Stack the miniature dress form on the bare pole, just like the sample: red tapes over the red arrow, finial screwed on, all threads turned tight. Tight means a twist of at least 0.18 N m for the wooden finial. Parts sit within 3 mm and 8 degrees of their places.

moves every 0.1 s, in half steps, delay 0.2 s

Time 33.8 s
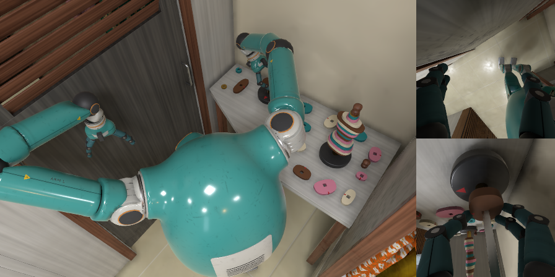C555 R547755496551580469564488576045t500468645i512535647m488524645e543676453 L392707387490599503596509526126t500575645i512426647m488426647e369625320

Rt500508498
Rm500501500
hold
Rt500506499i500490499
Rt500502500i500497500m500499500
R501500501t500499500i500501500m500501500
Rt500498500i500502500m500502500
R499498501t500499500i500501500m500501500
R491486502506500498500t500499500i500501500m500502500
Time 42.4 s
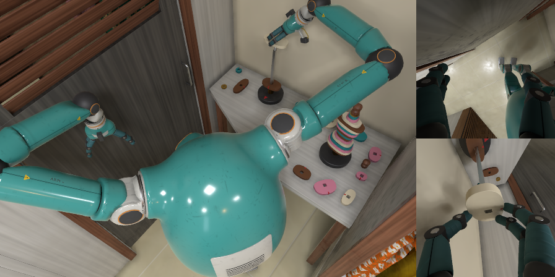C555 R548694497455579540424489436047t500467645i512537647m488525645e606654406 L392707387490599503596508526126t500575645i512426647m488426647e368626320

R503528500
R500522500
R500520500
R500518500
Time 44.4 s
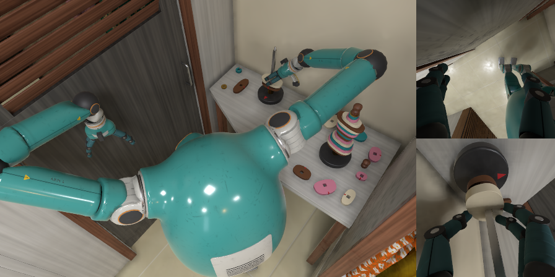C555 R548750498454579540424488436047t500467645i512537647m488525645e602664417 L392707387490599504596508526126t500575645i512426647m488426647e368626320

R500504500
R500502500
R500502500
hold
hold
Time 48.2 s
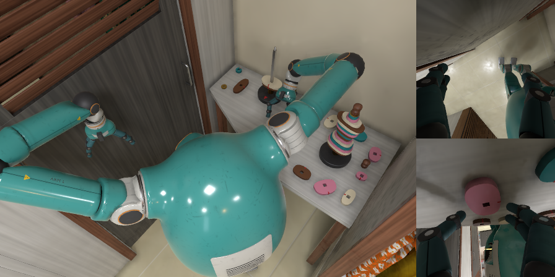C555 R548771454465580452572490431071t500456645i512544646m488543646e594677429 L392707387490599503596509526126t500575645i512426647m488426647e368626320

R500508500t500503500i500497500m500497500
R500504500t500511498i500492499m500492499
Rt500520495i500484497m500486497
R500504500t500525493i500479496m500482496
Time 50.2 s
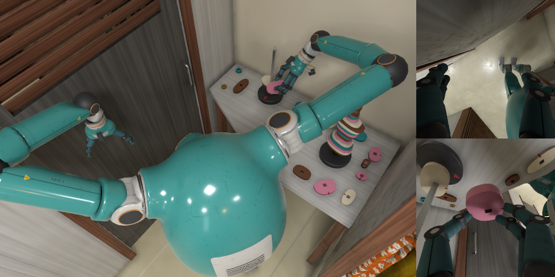C555 R548722468443582504486495401047t500467645i512537647m488525645e609655399 L392707387490599503596509526126t500575645i512426647m488426647e368626320

R499412544498554504500e505500482
R496416549498552504500e502500496
R497420556500550506500
R498432566497546505500
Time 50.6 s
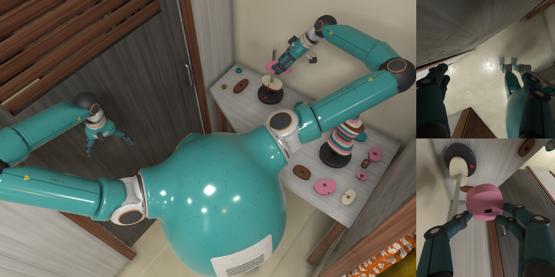C555 R548703478447581526449494414047t500467645i512537647m488525645e610654395 L392707387490599504596509526126t500575645i512426647m488426647e368626320

R497452578497540505500
R497474581498532504500
R500492554499518501500
R500500521
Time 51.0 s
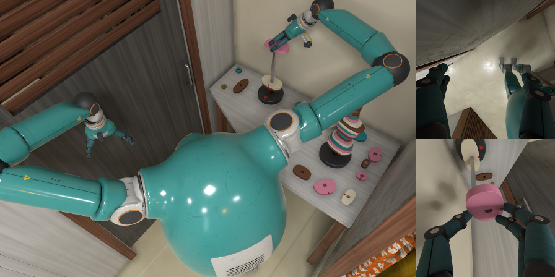C555 R547692494453579539426489433047t500467645i512537647m488525645e607654404 L392707387490599503596509526126t500575645i512426647m488426647e368626320

hold
R500500500
hold
hold
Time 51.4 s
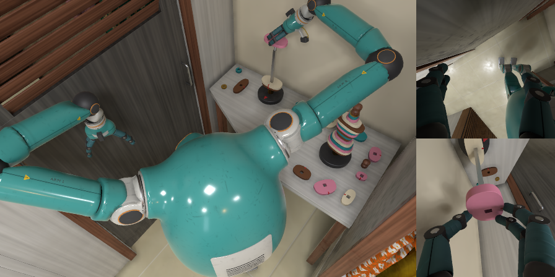C555 R547692497454579540425489435047t500467645i512537647m488525645e606654406 L392707387490599504596509526126t500575645i512426647m488426647e368626320

hold
hold
R503510500500502500500
R505520503
R505530503
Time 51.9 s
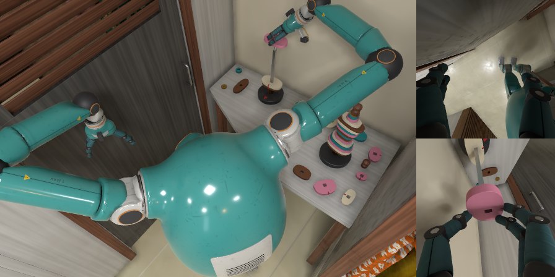C555 R547692497454579540425489435047t500467645i512537647m488525645e606654406 L392707387490599503596509526126t500575645i512426647m488426647e368626320

R501532501499500501500
R500528500
R500522500
R500518500
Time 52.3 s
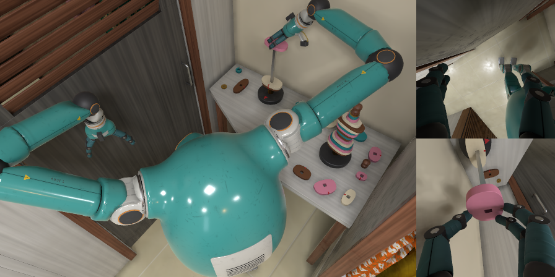C555 R548698497454579540424488436047t500467645i512537647m488525645e606655406 L392707387490599503596509526126t500575645i512426647m488426647e368626320

R500518500
R499518499
R500520500
R500528500
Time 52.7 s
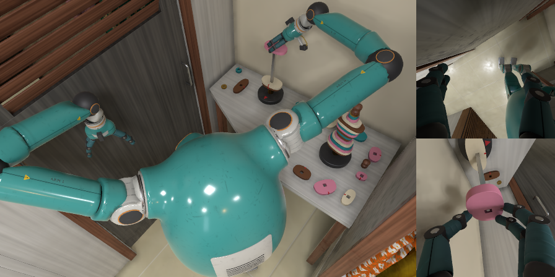C555 R548702497454579540424488436047t500467645i512537647m488525645e606655406 L392707387490599503596509526126t500575645i512426647m488426647e368626320

R500542500
R500562500
R500578500
R500592500
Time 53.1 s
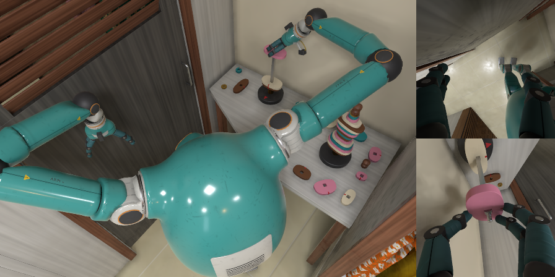C555 R548710498454579540424488436047t500467645i512537647m488525645e606656407 L392707387490599503596508526126t500575645i512426647m488426647e368626320

R500600500
R500606500
R500602500
R501582499
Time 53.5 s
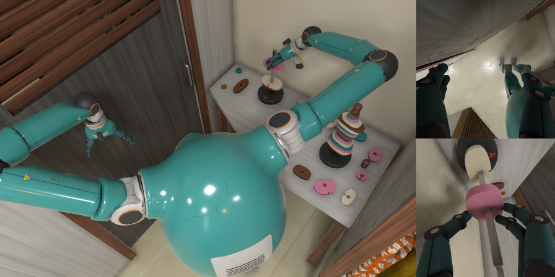C555 R548730498454579540424488436047t500467645i512537647m488525645e605660411 L392707387490599503596509526126t500575645i512426647m488426647e368626320

R501556499
R500534500
R500522500
R500514500
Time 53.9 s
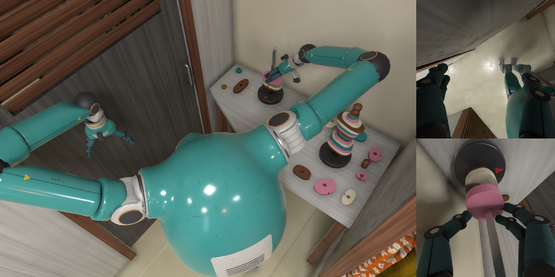C555 R548746498454579540424488436047t500467645i512537647m488525645e604665415 L392707387490599503596509526126t500575645i512426647m488426647e368626320

R500508500
hold
hold
R500500500t500504499i500493499
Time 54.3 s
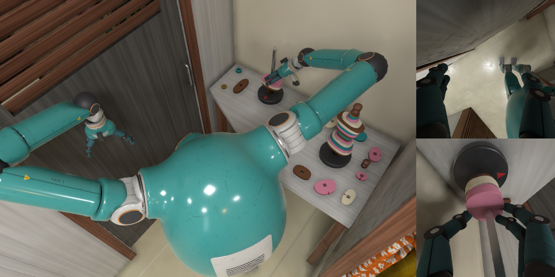C555 R548748498454579540424488436047t500467645i512537647m488525645e604666416 L392707387490599503596508526126t500575645i512426647m488426647e368626320

Rt500501500i500500501
Rt500499500i500502500m500502500
R501496499t500497500i500503500m500503500
R506486495502494496500t500496500i500503499m500505500
R515472487503484492500t500492500i500507500m500513501
R529462469504472486500t500491500i500507500m500515501
R541460453504462480500t500497500i500501500m500509501
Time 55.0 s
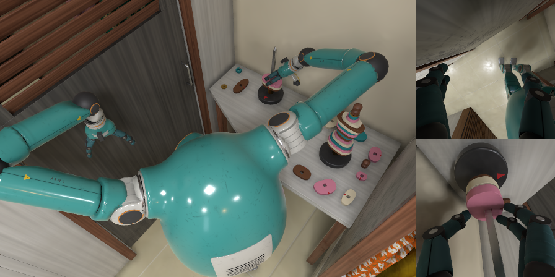C555 R549746497454580539426491433054t500463645i512541647m488528645e604664414 L392707387490599503596509526126t500575645i512426647m488426647e368626320

R552466438504450478500t500497500m500506500
R557478428503440473500t500499500m500503500
R555488427503434473500
R552496427502432472500
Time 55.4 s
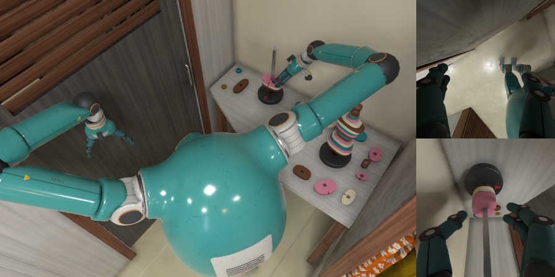C555 R559739486457586528450503414067t500457645i512544647m488540646e608658404 L392707387490599503596508526126t500575645i512426647m488426647e368626320

R547504426499430474500
R542510427497428476500
R544514432496428477500
R546514437493426477500
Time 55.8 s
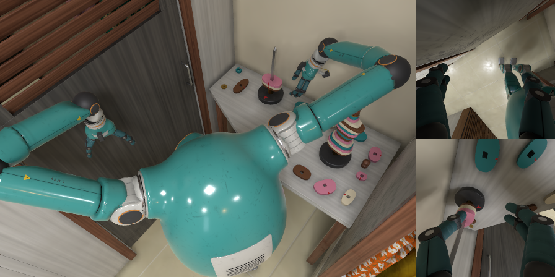C555 R570739470466593509499509400069t500457645i512543647m488542646e609654398 L392707387490599503596508526126t500575645i512426647m488426647e368626320

R551514443490426480500
R557514449490426482500e503506497
R561512454487426485500
R563510457485426486500
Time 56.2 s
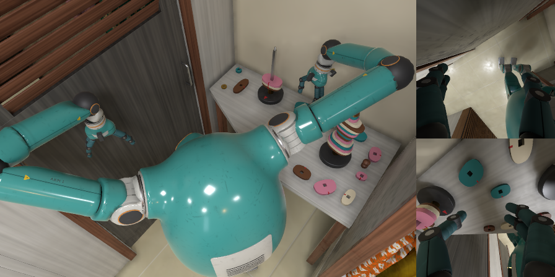C555 R581742456482598490552500415069t500457645i512543647m488542646e609654396 L392707387490599503596508526126t500575645i512426647m488426647e368626320

R568512459482426486500
R569512460481428488500
R570512462479428492500
R573514462476428494500
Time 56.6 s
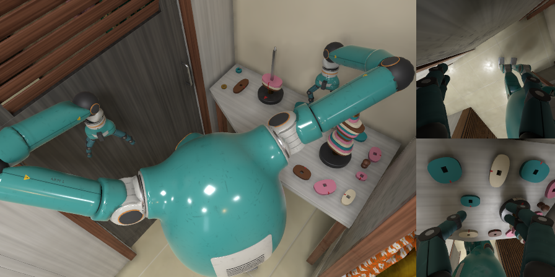C555 R595745447503597474588486455069t500457645i512543647m488542646e609654397 L392707387490599503596508526126t500575645i512426647m488426647e368626320

R576520462475430496500
R576526462472432496500
R578536468473434497500
R577546472473438500500
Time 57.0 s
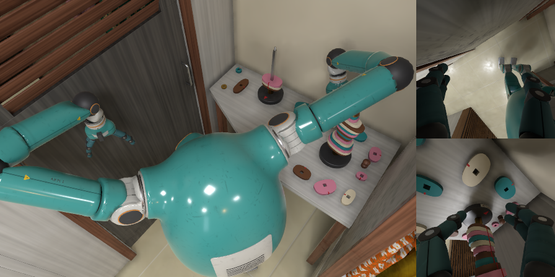C555 R612748438524590464597478508069t500457645i512543647m488542646e609655398 L392707387490599503596508526126t500575645i512426647m488426647e368626320

R565554480474448501500
R550556487479460500500
R530548495486472502500
R514534495491482502500
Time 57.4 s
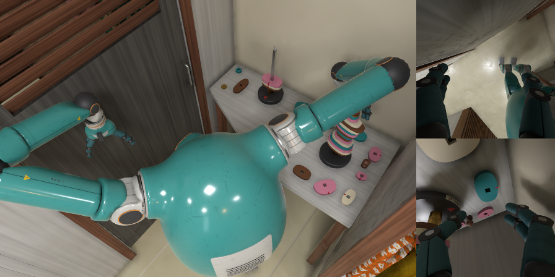C555 R627759433540583461584484551069t500457645i512543647m488542646e609660402 L392707387490599503596508526126t500575645i512426647m488426647e368626320

R504520499497490500500
R500510500499496499500
hold
hold
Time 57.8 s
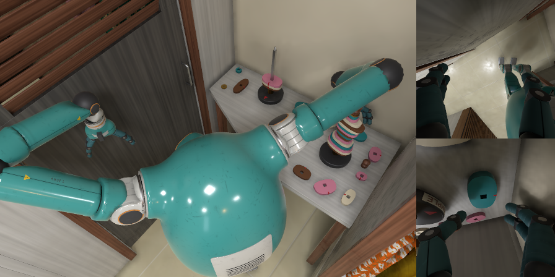C555 R631765432544581461578487562069t500457645i512543647m488542646e609663405 L392707387490599503596508526126t500575645i512426647m488426647e368626320

hold
R499512501
R497526500
R497532500
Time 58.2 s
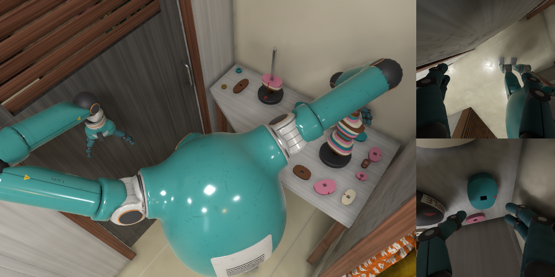C555 R631765432545580461578487562069t500457645i512543647m488542646e609663406 L392707387490599503596508526126t500575645i512426647m488426647e368626320

R500530500500498500500t500504500i500496499m500496500
R500524500t500512500i500488499m500488500
R499516499500500500500t500512500i500488500
R499508499t500502500i500498500m500498500
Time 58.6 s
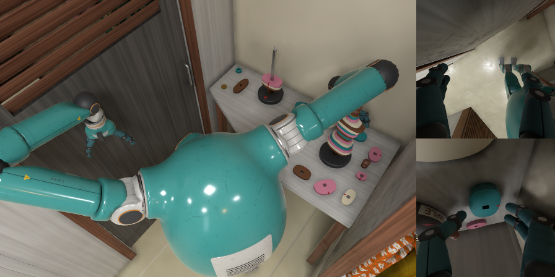C555 R630772432545580461577487562066t500458645i512541647m488541646e608667408 L392707387490599503596509526126t500575645i512426647m488426647e368626320

R501508501t500510498i500493499m500493499
Rt500519495i500486497m500487497
Rt500526493i500480496m500481496
Ri500481496
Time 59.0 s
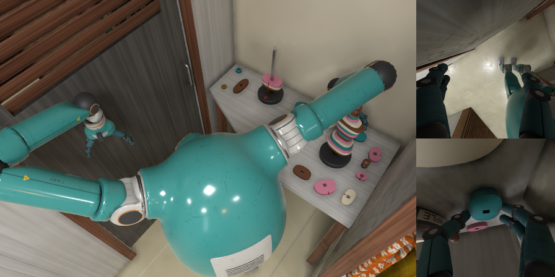C555 R630773432544580460577488562050t500465645i512534646m488531646e608668409 L392707387490599503596508526126t500575645i512426647m488426647e368626320

R500502503t500523494i500476495m500490498
R500488503504506499500t500519495i500478496m500497500
R497468505510512499500t500513497i500481497m500502501
R482446510517520498500t500507498i500483497m500507502
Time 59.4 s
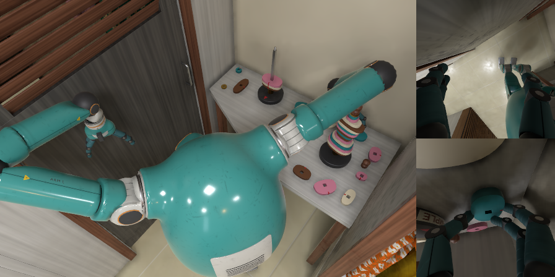C555 R630773432544580460578488562037t500472644i512537647m488514642e608667408 L392707387490599503596508526126t500575645i512426647m488426647e368626320

R464436516521528497500t500504500i500485498m500509503
R445438528526538499500t500502500i500488498m500509502
R431446537528544499500
R425450540531550499500
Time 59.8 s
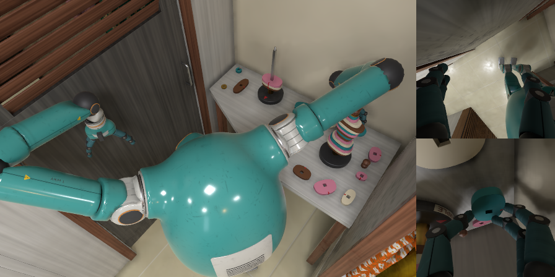C555 R624762435539585464587479545042t500470645i512537647m488521645e609659402 L392707387490599503596509526126t500575645i512426647m488426647e368626320

R425450540530554500500t500506499i500487498m500501500
R431444537530556503500t500509498i500486498m500498500
R437440535528558504500t500511497i500485497m500496499e504486475
R442434531528562507500
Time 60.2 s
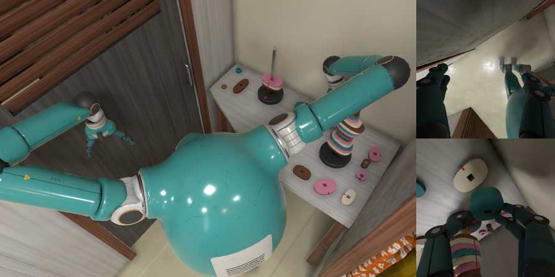C555 R608751444526592472596474505045t500468646i512535647m488525645e609655399 L392707387490599503596509526126t500575645i512426647m488426647e368626320

R443432529526564509500i500486498
R449432527522564510500t500509498i500487498m500500501
R452430527521564511500i500488498
R454428530518566514500t500508498m500502500
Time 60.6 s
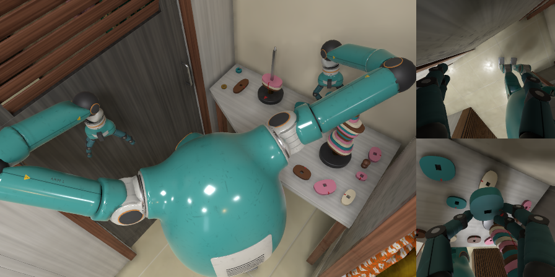C555 R595736450511598484589483457042t500469645i512536647m488521645e610652392 L392707387490599503596509526126t500575645i512426647m488426647e369626320

R454430530516566518500t500507499i500488498
R454432533514566519500t500506499i500489499m500502500
R454436536510564520500i500488498
R452438540507564523500t500508498i500486497m500500501e501506504
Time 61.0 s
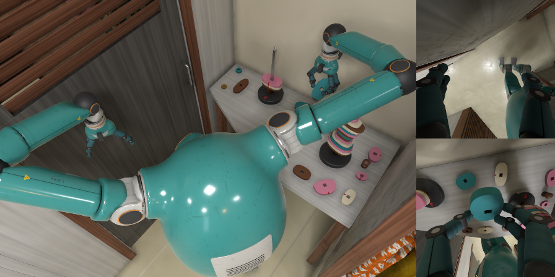C555 R585721457494600496558500419043t500469645i512536647m488523645e610650388 L392707387490599503596509526126t500575645i512426647m488426647e369626320

R452438543506564524500i500486498m500499500e501508507
R452438548506562527500t500509498
R452442551501560528500i500487498
R450446555500560530500t500508498i500488498
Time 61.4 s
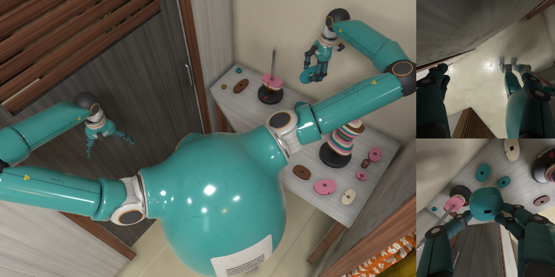C555 R574707465477597508513511402044t500469645i512535647m488523646e610651390 L392707387490599503596509526126t500575645i512426647m488426647e368626320

R447448561498558531500
R447452564497554532500
R442458568495550534500
R440476574494546532500
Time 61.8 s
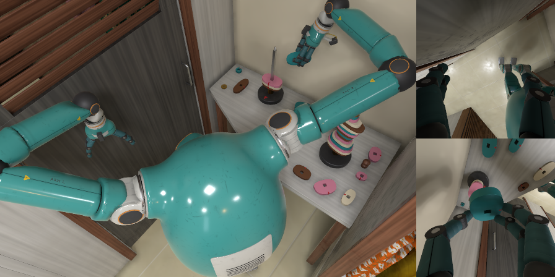C555 R562695478462590520469508405043t500469645i512535647m488523645e609652397 L392707387490599503596509526126t500575645i512426647m488426647e368626320

R442494576493540531500
R456506558495528521500i500487498
R472510535498516513500
R488506516501508507500
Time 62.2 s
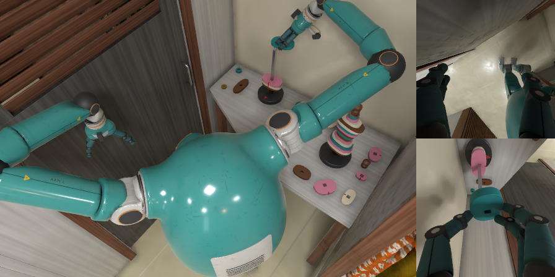C555 R550691493450581530440492420043t500469645i512535647m488523645e605655408 L392707387490599503596509526126t500575645i512426647m488426647e368626320

R497504505500504503500
hold
hold
hold
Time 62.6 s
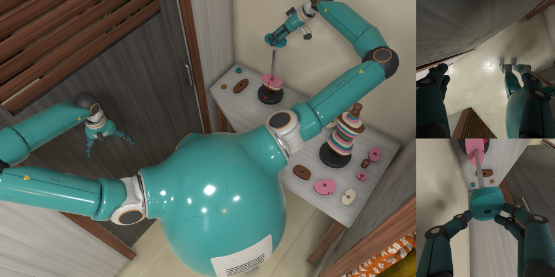C555 R547692497448579532436489424043t500469645i512535647m488523645e605655409 L392707387490599503596509526126t500575645i512426647m488426647e368626320

hold
R503510500499502501500
R504520502500504503500
R504530502500504503500
R504532502499504501500
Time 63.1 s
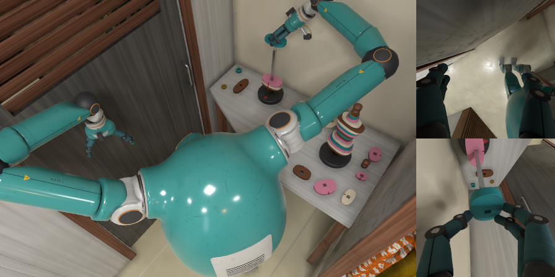C555 R547693497448579532436488424043t500469645i512535647m488523645e605656409 L392707387490599503596508526126t500575645i512426647m488426647e368626320

R501528501
R500522500
R499520499
R500518500
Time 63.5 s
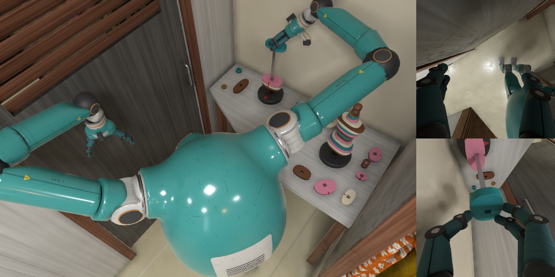C555 R548699497448579533434487426043t500469645i512535647m488523645e605656408 L392707387490599503596509526126t500575645i512426647m488426647e368626320

R500518500
R500520500
R500528500
R500542500
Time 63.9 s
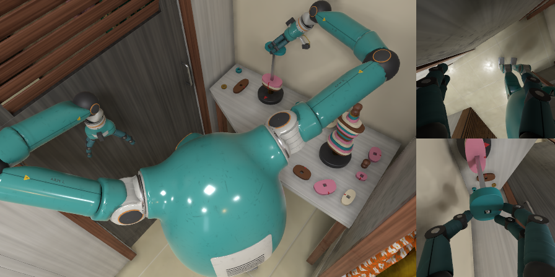C555 R548704497448579533434487426043t500469645i512535647m488523645e605657408 L392707387490599503596509526126t500575645i512426647m488426647e368626320

R500560500
R500578500
R500594500
R500600500
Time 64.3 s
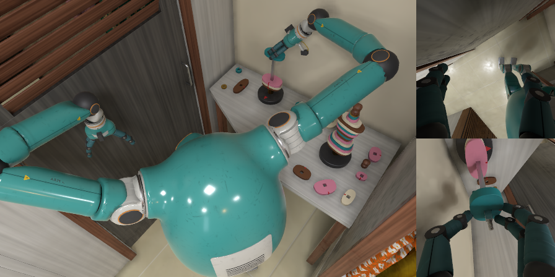C555 R548714497448579533434487426043t500469645i512535647m488523645e605659409 L392707387490599503596508526126t500575645i512426647m488426647e368626320

R500600500
R500592500e492522524
R500570500
R499544501
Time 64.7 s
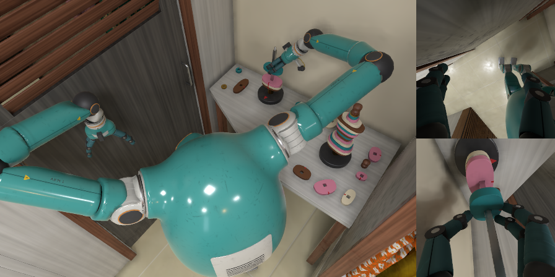C555 R548735497448579532434487426043t500469645i512535647m488523645e604664414 L392707387490599503596509526126t500575645i512426647m488426647e368626320

R500528500
R500518500
R500510500
hold
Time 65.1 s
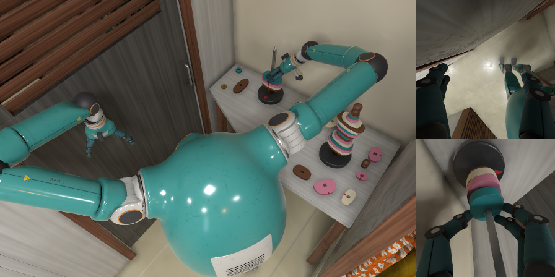C555 R548745498448579533434487426043t500469645i512535647m488523645e604666416 L392707387490599503596508526126t500575645i512426647m488426647e368627320

R500502500
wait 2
Rt500504499i500493499
R500500500t500499500i500499500
Rt500498500i500501500m500502500
R501498499t500499500m500501500
R506484495501496499500t500499500i500502500m500503500
R513470488503492495500t500497500i500503500m500504500
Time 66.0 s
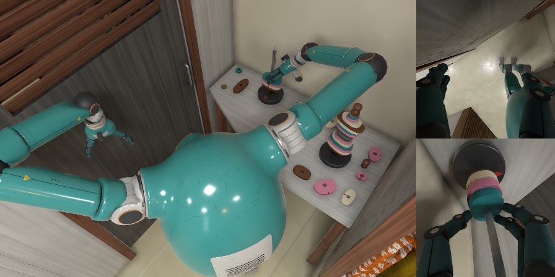C555 R548745498448579532434487426046t500467645i512537647m488524645e604666416 L392707387490599503596509526126t500575645i512426647m488426647e368627320

R526460475505478482500t500488500i500512500m500518501
R534460459509464471500t500481500i500519500m500525501
R538472447511452461500t500480500i500519500m500526501
R542488439510442457500i500510499m500518500
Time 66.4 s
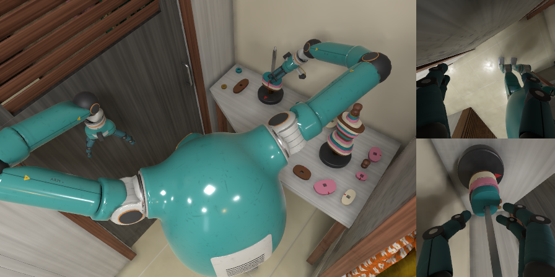C555 R552739494452583529443496418061t500460645i512543647m488533646e606661411 L392707387490599503596509526126t500575645i512426647m488426647e368627320

R543500437505436458500i500503499
R542506441502432460500
R540510446499430463500i500499500
R538512447496428466500
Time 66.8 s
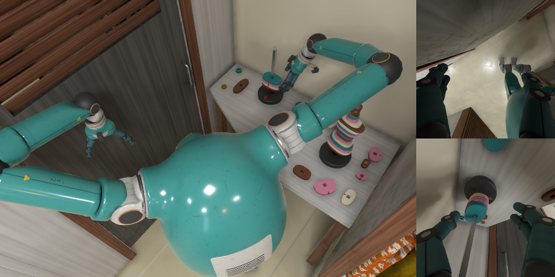C555 R561737480469593518484514402094t500444645i512556647m488555647e607657404 L392707387490599503596508526126t500575645i512426647m488426647e368626320

R540512448493428468500
R540512451490428471500
R541514453485426474500
R542514454480426478500
